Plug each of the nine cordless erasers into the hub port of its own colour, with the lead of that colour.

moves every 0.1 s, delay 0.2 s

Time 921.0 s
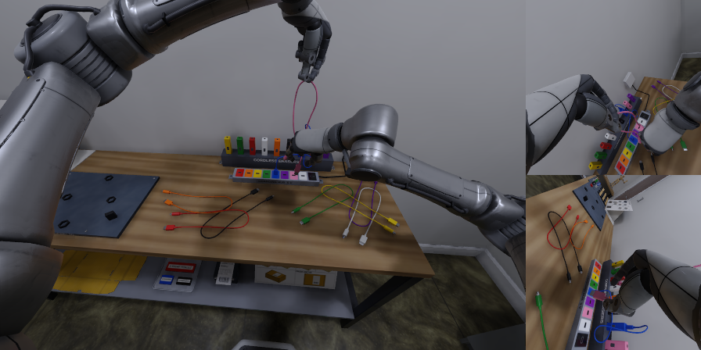C543 R527591363501588548405485529018t515527634i516574635m507548580r489544571e624581296 L526535367500600500438500421000t519455624i519442625m507452570r489454562e429518331 E504542

R501507505
R501511507
R500511507
R499510505
R499507503
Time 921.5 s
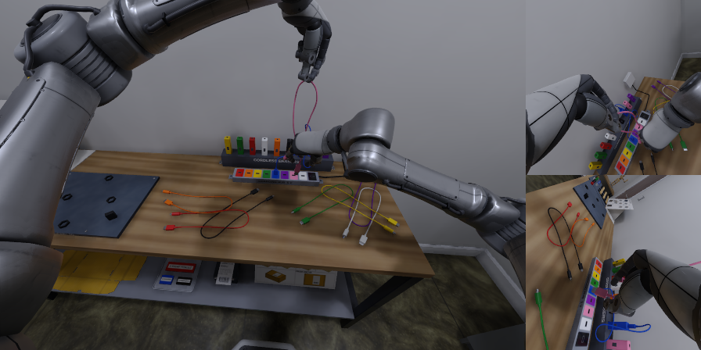C543 R528595366501588548405485529018t515527634i516574635m507548580r489544571e624583296 L526535368500600500438500421000t519455624i519442625m507452570r489454562e429518330 E504542

R499504501
R499502500
hold
hold
hold
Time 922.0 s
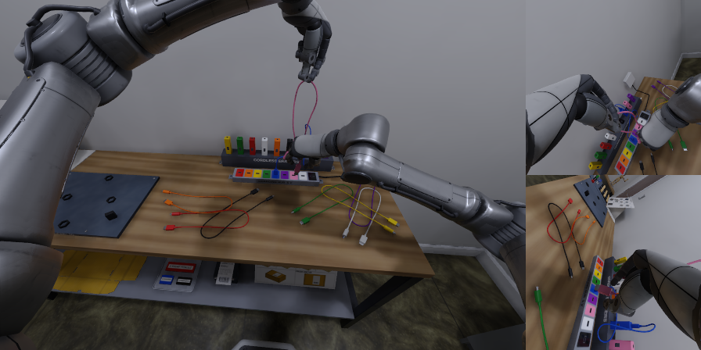C543 R528598367501588548405485529018t515527634i516574635m507548580r489544571e623584295 L526535367500600500438500421000t519455624i519442625m507452570r489454562e429518331 E504542

hold
R499499500t501503500i500497500
R499500501500500501500t501505500i500496500
R499500501i500496500
Rt501504500i500496500
